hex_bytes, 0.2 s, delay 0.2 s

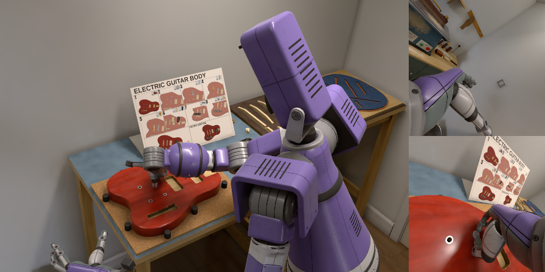R -120 1127 1278, -1 100 1, 14 0 99, 5, tips 14 32 107, 19 60 108, 7 45 62, -11 43 56. L -257 872 765, -29 -1 96, 95 -12 29, 96, tips 15 12 123, 21 -106 124, 4 -106 125, -13 -107 122. Base. Camera 1181, 3 58 81, 100 -5 0

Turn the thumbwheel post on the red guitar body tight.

8068058007F47FF7FDFFF80D8037F2800800800800800800800800800800800800800800800000800800800800800800800800800800800800800800800
